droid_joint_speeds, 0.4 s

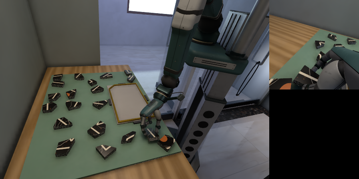R joints -65 61 123 -50 44, 235 458 43, -26 43 -86, 85 52 0, 22, tips 15 21 124, 15 71 125, 6 45 63. Torso joints 808. Base. Camera 261 866 515, 13 -82 -56, -97 -23 11

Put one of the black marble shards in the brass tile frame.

[0.06, -0.43, 0.02, 0.73, -0.71, 0.92, 0.000, 0.000, 0.000, 0.000, 0.000, 0.000, 0.000, 0.000, 0.000, 0.000, 0.000, 0.000, 0.000]
